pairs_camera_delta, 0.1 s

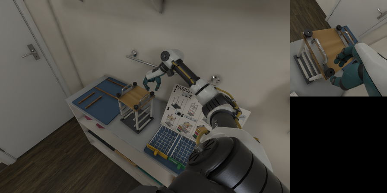R 41 -47 779, 1 73 68, -99 -9 11, 30, tips 15 24 125, 24 69 125, 7 69 125, -10 40 66, -22 39 59. Base. Head -43 43. Camera 786, 0 -73 -68

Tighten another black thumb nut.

position x=+2 y=+4 z=+3 rotation rx=+0.2 ry=-1.1 rz=-0.8 thumb thumb_x=+0 thumb_y=+0 thumb_z=+0 index index_x=+0 index_y=+0 index_z=+0 ring ring_x=+0 ring_y=+0 ring_z=+0 little little_x=+0 little_y=+0 little_z=+0 | base forward=+0 left=+0 turn_left=+0.0 | head pan=+0.1 tilt=-0.1
